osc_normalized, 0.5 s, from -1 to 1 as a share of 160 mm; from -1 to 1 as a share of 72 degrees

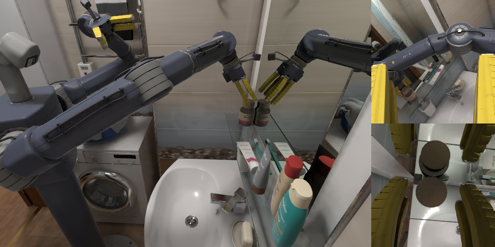R 854 -133 1321, 50 -19 -84, -36 -93 0, 70. L 383 14 1572, 45 -89 -7, -83 -39 -40, 110. Camera 378 -762 1642, 26 82 -52, 95 -30 -1

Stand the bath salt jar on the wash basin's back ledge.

[0.095, -0.035, -0.141, 0.000, 0.000, 0.000, -0.24, 0.000, 0.000, 0.000, 0.000, 0.000, 0.000, -1.00]
